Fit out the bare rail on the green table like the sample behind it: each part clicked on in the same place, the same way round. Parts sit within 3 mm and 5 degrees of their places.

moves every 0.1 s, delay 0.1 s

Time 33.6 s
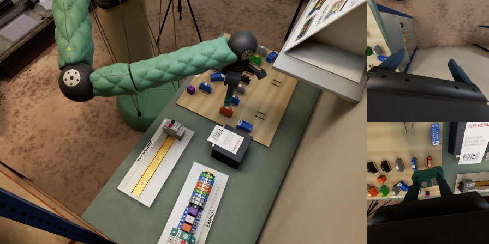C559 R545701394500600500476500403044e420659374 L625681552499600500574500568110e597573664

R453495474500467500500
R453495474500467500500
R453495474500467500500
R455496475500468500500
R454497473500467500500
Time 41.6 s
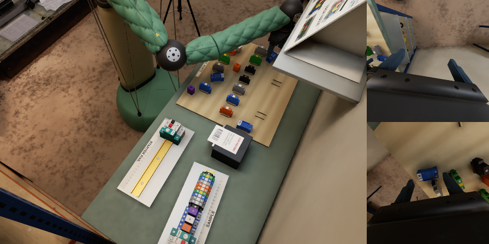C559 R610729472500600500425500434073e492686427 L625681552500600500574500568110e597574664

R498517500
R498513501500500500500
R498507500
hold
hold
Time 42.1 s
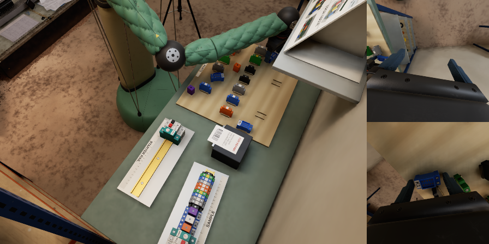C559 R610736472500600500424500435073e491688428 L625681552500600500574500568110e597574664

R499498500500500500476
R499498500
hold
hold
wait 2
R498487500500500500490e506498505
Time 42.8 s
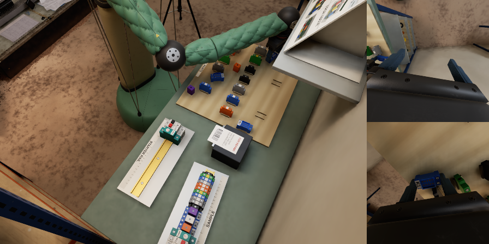C559 R610736472500600500424500435057e491688428 L625681552499600500574500568110e597574664

R498475499
R493464495500497500500
R485459488500494500500
R475462479500490500500
R466469470500485500500e482475459
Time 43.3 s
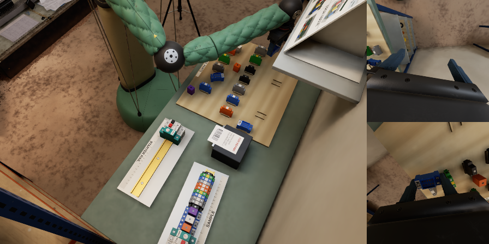C559 R604719467500600499430500428057e488683420 L625681552499600500574500568110e597574664

R460479464500482500500e474474454
R459485462501482501500
R458491463501482501500
R457494462500481500500
R457496462500481500500
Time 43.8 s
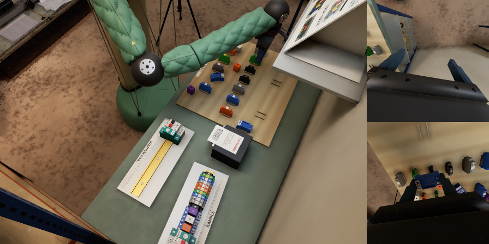C559 R583712447501600499458500409057e468674397 L625681552500600500574500568110e597573664

R457497462500481501500
R457497462500481501500
R458498462500481501500
R458498461500481500500
R458497462500482500500
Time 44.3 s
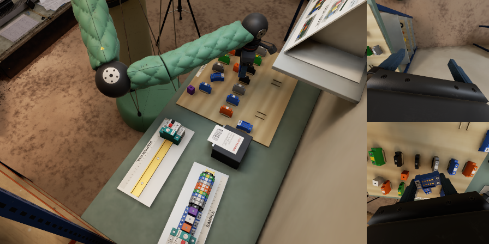C559 R561712426500600499493499400057e443667382 L625681552500600500574500568110e597573664

R457496462500482500500
R457497462500481500500
R457497462500481500500
R458497462500481501500
R458498462500482501500
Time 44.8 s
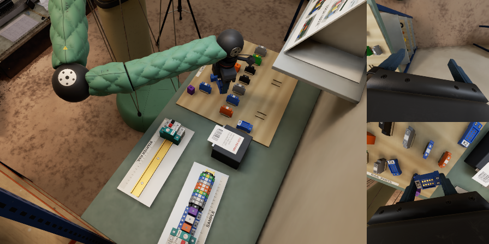C559 R541711407500600499524499403057e421660374 L625681552500600500574500568110e597573664

R457498462500482500500
R457498462500481500500
R457497462500481501500
R457497462500481501500e460489500
R457498461500481500500e459494504
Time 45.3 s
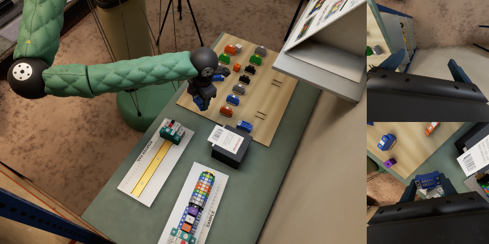C559 R516710384500600499559500419057e391650370 L625681552500600500574500568110e597573664

R457500462500481500500
R458501462500481500500
R460503463500482500500
R461506465500483500500
R468510473500487500500
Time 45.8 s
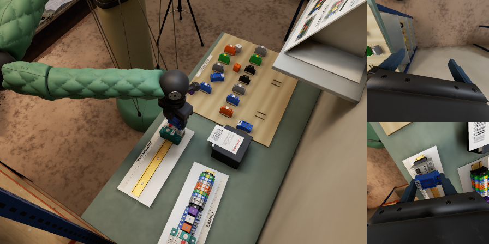C559 R497711366500600500581500442057e373644372 L625681552500600500574500568110e597573664

R478513482500491500500
R489509490500495500500
R497503497
hold
hold
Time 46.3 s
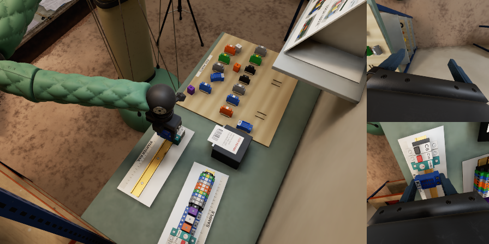C559 R489716359500600500588500452057e365642374 L625681552500600500574500568110e597574664

R499510502
R499522502
R499531502500499500500
R499532501
R499527500
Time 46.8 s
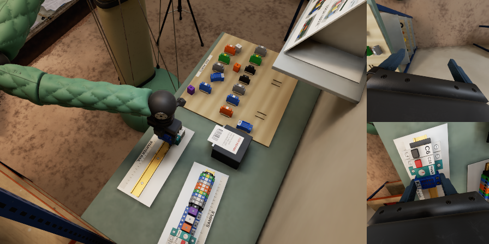C559 R490726359500600500588500452057e366646375 L625681552500600500574500568110e597574664

R499522500
R499515501
R499511501
R498512501
R498513500
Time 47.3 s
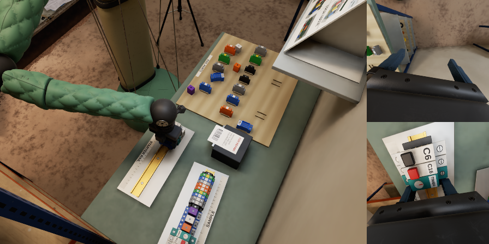C559 R490736359500600500588500452057e367650376 L625681552500600500574500568110e597573664

R499516501
R498517501
R498508501
R498498501
R499496501
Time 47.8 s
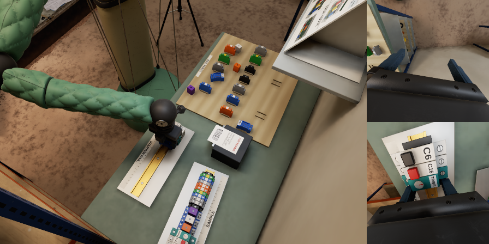C559 R490736359500600500588500452057e368651376 L625681552499600500574500568110e598575664

hold
hold
hold
R499496501500500500510
R499496501500500500507
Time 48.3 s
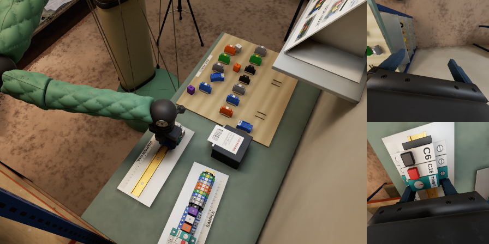C559 R490736359500600500588500452057e367650376 L625681552500600500574500568110e597573664

hold
hold
R498496500
R499485500
R499470500e502488495
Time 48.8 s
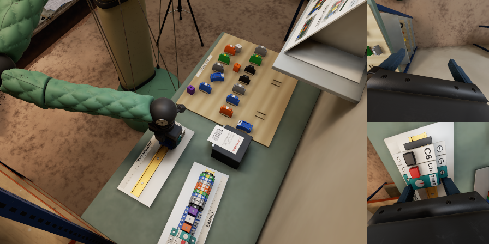C559 R490734360500600500588500452064e367650376 L625681552500600500574500568110e597573664

R500457501
R501450501
R504449502
R510450502
R521463506
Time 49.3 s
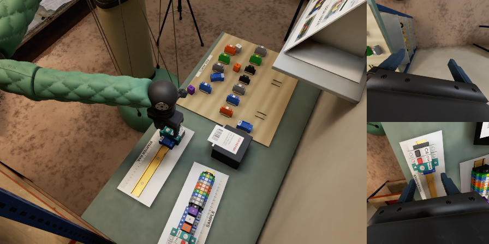C559 R491710360500600500588499452064e366642374 L625681552500600500574500568110e597573664

R533478508500500500503
R542496510
R547507511500499500504
R548514512
R547514511
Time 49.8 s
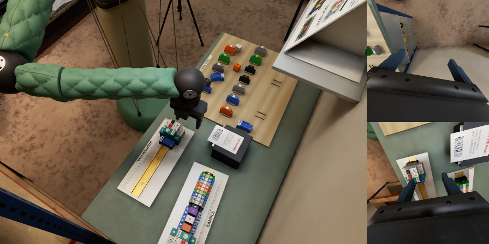C559 R512705365500600500588500453068e383644370 L626681552499600500574500568110e597574664

R547514512
R545513511499499500500
R547514512
R547514511500499499503
R547513511
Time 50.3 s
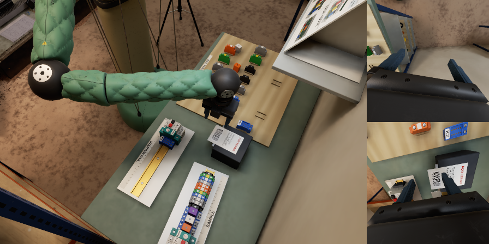C559 R541714372500600500589500454068e414653371 L625681552500600500574500568110e597573664

R546512511500500499504
R546513511
R541514510499499500500
R530516507
R520516505
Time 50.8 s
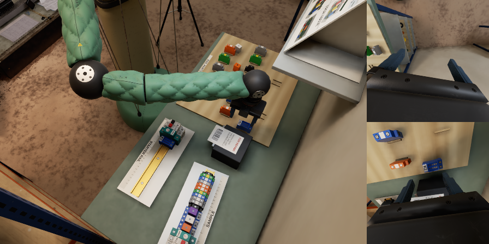C559 R564723377499600500589501455072e437658376 L626681552499600500574500568110e597573664

R508510502
R501502500
hold
hold
R499510501
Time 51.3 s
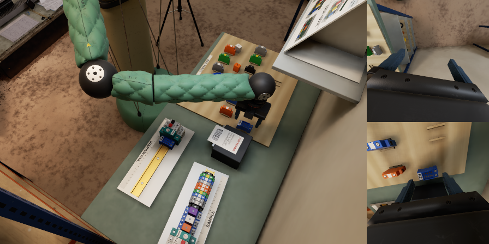C559 R567726378500600499589500455072e440659377 L625681552500600500574500568110e597573664

R499522500500499499500
R499525500
R499519500
R498510500
hold
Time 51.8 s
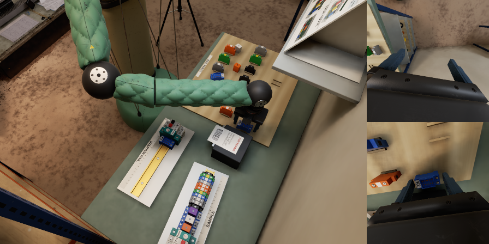C559 R567736378500600500590500456072e441663379 L626681552499600500574500568110e597573664

R498498500
R499498501501500500477
hold
hold
hold
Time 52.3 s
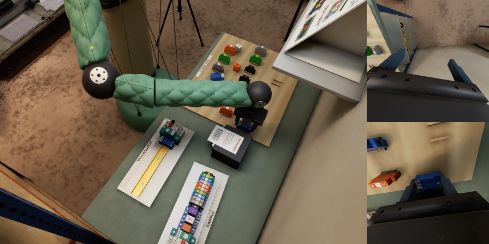C559 R567736378500600500590500456057e441663379 L625681552500600500574500568110e597573664

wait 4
R498499499
hold
hold
hold
R498489501
R498477500
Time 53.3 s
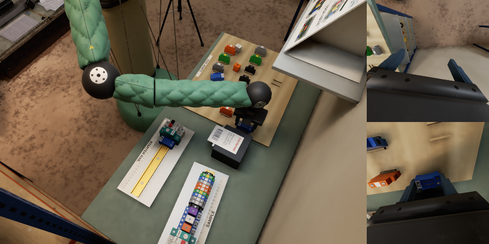C559 R567736378500600500590500456057e440663379 L625681552500600500574500568110e597573664

R495464499
R489459498
R478459495
R468461491
R459470489500501500500
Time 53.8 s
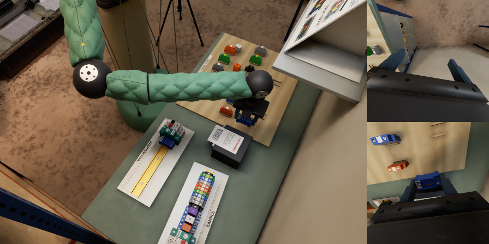C559 R562719376500600500590500456057e435656375 L625681552499600500574500568110e597573664

R454478486
R452487486
R450492486
R449496485500501500500
R450499485
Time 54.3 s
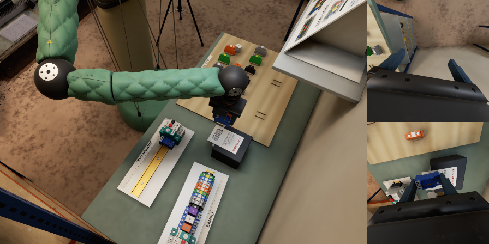C559 R539709369501600500589499455057e411650369 L625681552500600500574500568110e597573664

R451501486
R449502486500501500500
R450503486
R450506485
R450510485501501500500
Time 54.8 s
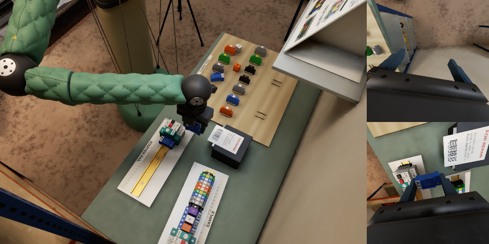C559 R512710361501600499588499453057e385646370 L625681552500600500574500568110e597573664

R452514486
R456520488
R464524490
R476526493
R487524496
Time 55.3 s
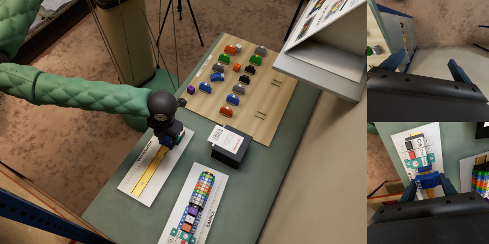C559 R489719354501600500588499453057e365644374 L625681552500600500574500568110e597573664

R495515499
R498505500
hold
hold
R499506502499501501500
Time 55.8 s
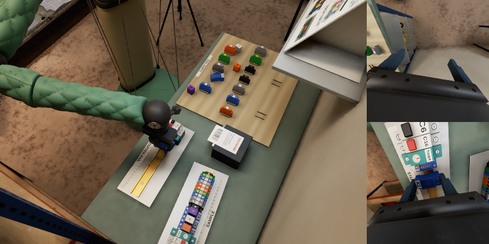C559 R486727353501600500588499453057e363645376 L625681552499600500574500568110e597574664

R500514503
R500516502
R500514501
R500511501
R499510501
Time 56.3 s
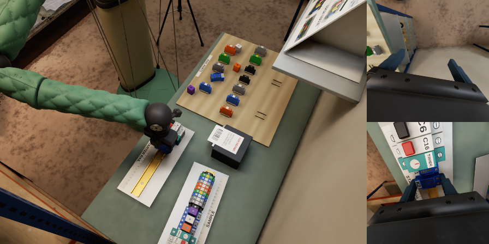C559 R486733353500600500588500452057e365648376 L625681552500600500574500568110e597574664

R498511500
R498513500
R498517500
R498518500
R498508500
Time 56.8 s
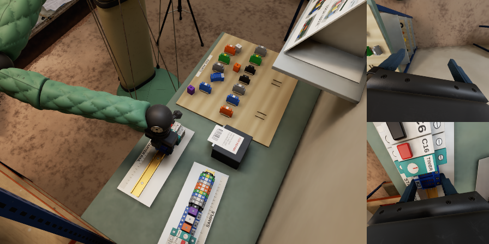C559 R486736354500600499588500452057e366650376 L625681553500600500574500568110e598575664

R498498500
R498496500
R498495501
hold
hold
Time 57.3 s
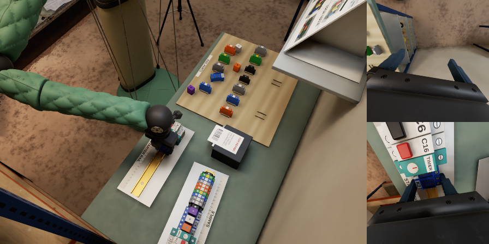C559 R486736354500600499588500452057e365649376 L626681551499600500574500568110e597574664

R498495500500500500510
R498495500500500500507
hold
hold
R499496501
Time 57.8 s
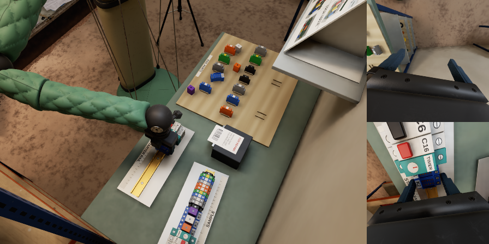C559 R486735353500600499588500452064e365649376 L625681552500600500574500568110e597573664

R500484501500501500500e505494496
R501468502500502500500
R504455507500506500500
R508454516500512500500
R517466528500523500500
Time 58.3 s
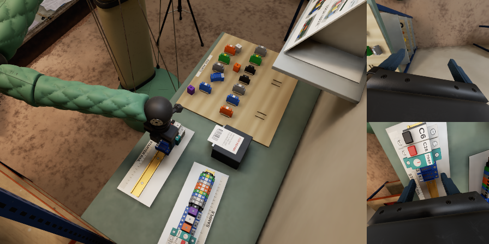C559 R487723355500600499585500448064e364644375 L625681552500600500574500568110e597574664

R524486540501533500503
R529498545501538500500
R530503546500539500500
R530504547500540500500
R530503547500540499500
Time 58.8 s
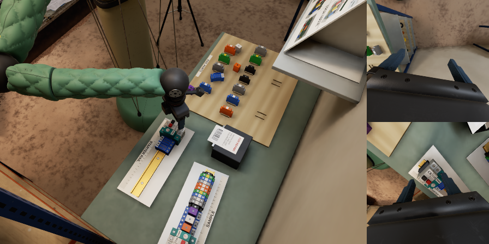C559 R502715378499600500536500407067e378652374 L626681552499600500574500568110e597574664

R529503547500540499500
R528503547500539500503e539526504
R529503546500539500500e540526505
R530504547500540500500
R529504546500540499500
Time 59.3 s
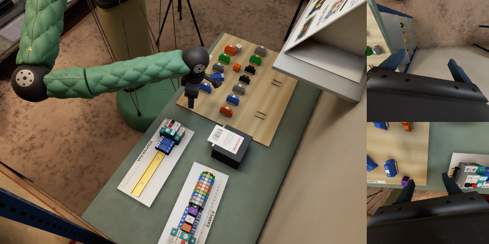C559 R517717400500600500471499404070e393663376 L625681552500600500574500568110e597573664

R529503546500540499500
R529503546500540500500
R529503547500540500503
R529503546500539500500
R526505542500536499500e543517516
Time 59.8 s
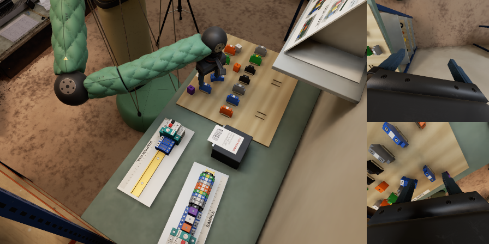C559 R533720425500600500414499449071e415681385 L625681552500600500574500568110e597574664

R521510534500530499500e535509511
R514512522500521500500
R506509512500511500500
hold
R498499500
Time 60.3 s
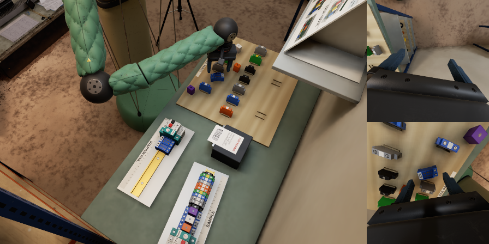C559 R543725441499600499400499493073e428689392 L625681552499600500574500568110e597574664

hold
R499501501
R499512500500499500500
R498524500
R497527500501499499500
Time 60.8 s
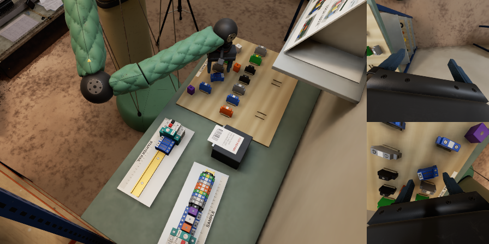C559 R543728441499600499400499492073e427691393 L625681552500600500574500568110e597574664

R497521500
R498511500500499499500
R499502500500499500500
R499499500
R499499501500500500476
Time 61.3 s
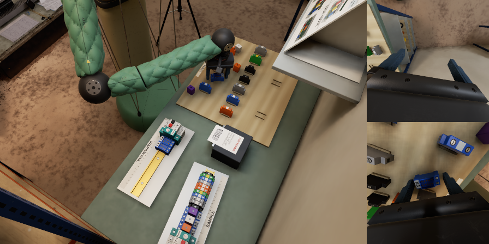C559 R543736441500600500400500491073e426692394 L625681552500600500574500568110e597574664

hold
R499498500
hold
hold
hold
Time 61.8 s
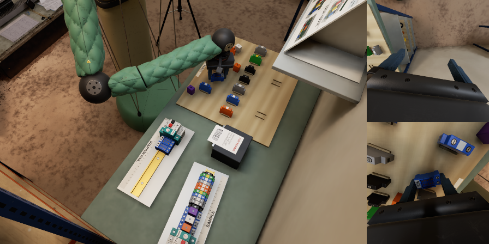C559 R543736441500600500400500491057e426692394 L625681552500600500574500568110e597574664

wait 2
R499488500
R498476499500499500500
R493466492500493500500
R487462482500486500500
R479466470500478500500
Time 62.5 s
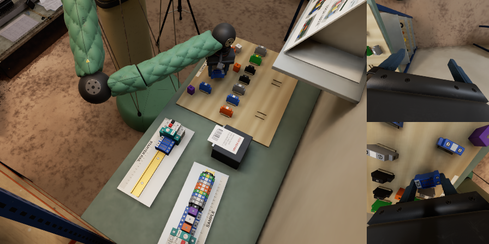C559 R542728440500600500401500487057e426689391 L625681552499600500574500568110e597574664

R473474461500470500500
R470482456500466500500
R470487455500465500500
R469491454500464500500
R468493453500463500500
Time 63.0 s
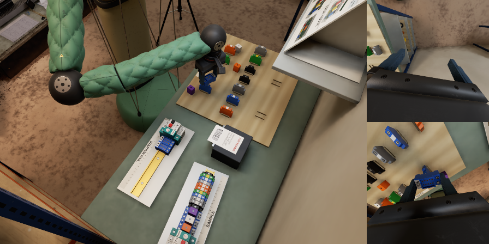C559 R529716419500600500422500438057e410671379 L625681552500600500574500568110e597574664

R468494453500463500500
R469495454500464500500
R469495452500463500500
R469496453500463500500
R468496453499463500500
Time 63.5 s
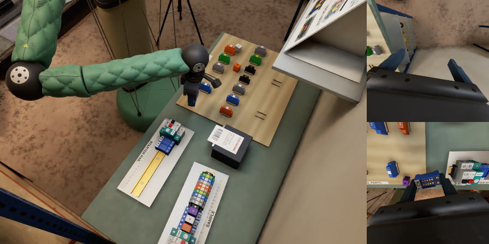C559 R511713391500600500486500401057e384653373 L625681552500600500574500568110e597574664

R468497454500463500500
R469498454500464500500
R469498453500463500500e477480500
R468502453499463500500
R469507455500464500500
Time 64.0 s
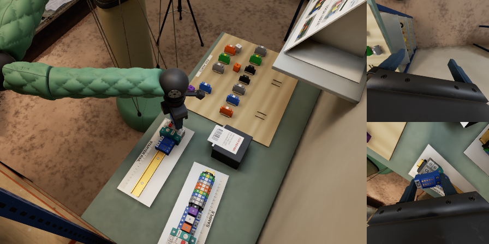C559 R495712365500600500552500414057e368642373 L625681552500600500574500568110e597574664

R472514458500466500500
R475521462500470499500
R482526475499480500500
R490525486499489500500
R496516496500495500500
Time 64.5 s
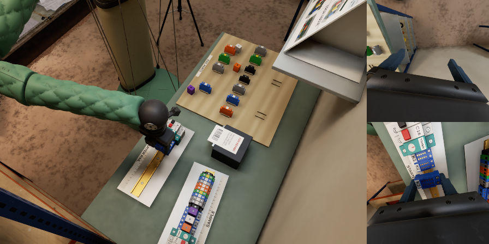C559 R484722347500600500586500448057e362641375 L625681552500600500574500568110e597574664

hold
hold
hold
hold
hold
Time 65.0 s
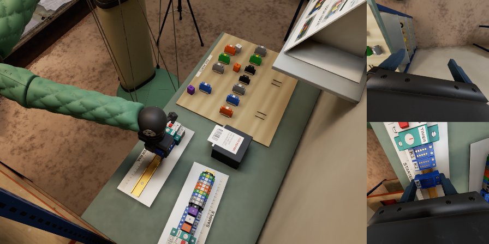C559 R483726346500600500588500452057e363642375 L625681552500600500574500568110e597573664

R500499500
hold
hold
hold
R499507502
R498516503499499500500
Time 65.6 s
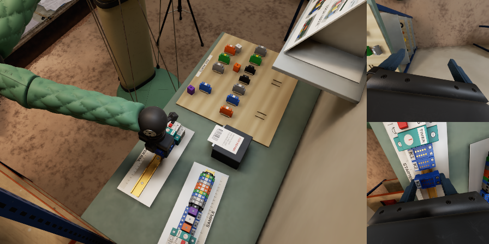C559 R483726346500600500588500452057e363642375 L625681552500600500574500568110e597574664

R498518503
R499515502
R499513501
R499511501
R499512501500500499500
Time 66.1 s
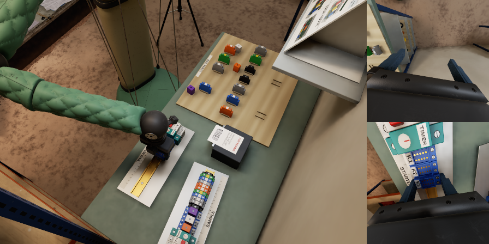C559 R483735347500600500588500453057e364646375 L625681552500600500574500568110e597574664

R500515500
R500516500
R500516500
R499507500
R499498500
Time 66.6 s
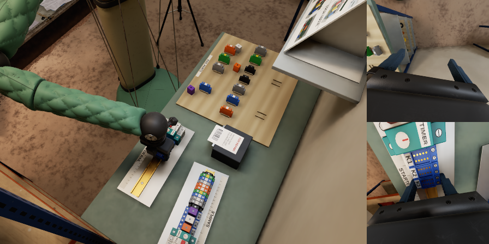C559 R483736347500600500588500453057e365647375 L625681553500600500574500568110e598576664

R500495501
R500495501
hold
hold
R500495500500500500510
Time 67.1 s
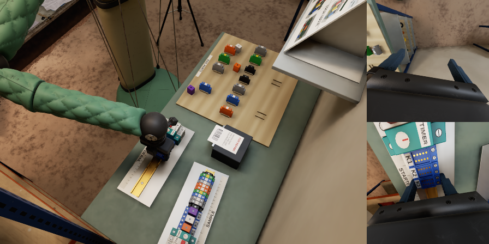C559 R483736347500600500588500453057e364646376 L625681552500600500574500568110e597574664

R500495500500500500507
hold
hold
R499497501
R499484501e503493497
